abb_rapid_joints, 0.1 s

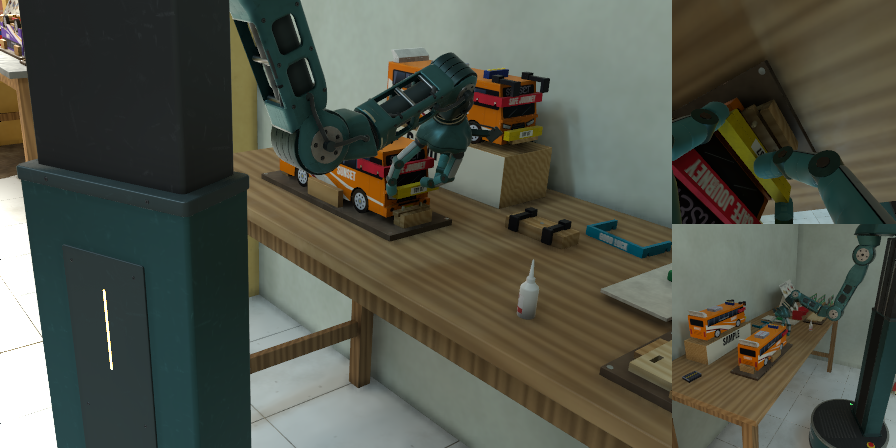R joints 29 13 99 33 -77 151, 493 -128 82, 9 18 -98, -99 -11 -11, 83, tips 0 -60 152, -16 -9 136, -62 36 152. Torso joints 725. Base. Camera -679 -536 481, 83 42 -36, 46 -89 3
MoveAbsJ [29.0,13.2,98.6,32.7,-76.8,150.5], vmax, fine, tool0;
g_MoveTo 83.0;
Set_thumb [0.0,-60.1,152.4];
Set_index [-15.8,-9.1,136.3];
Set_middle [-61.6,35.6,152.0];
Set_torso [724.9];
Set_base [0.0,0.0,0.0];

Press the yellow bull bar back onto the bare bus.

MoveAbsJ [28.7,12.7,98.0,32.7,-75.8,150.2], vmax, fine, tool0;
g_MoveTo 67.9;
Set_thumb [-1.0,-32.1,149.4];
Set_index [-16.1,-8.7,136.2];
Set_middle [-18.6,22.6,150.0];
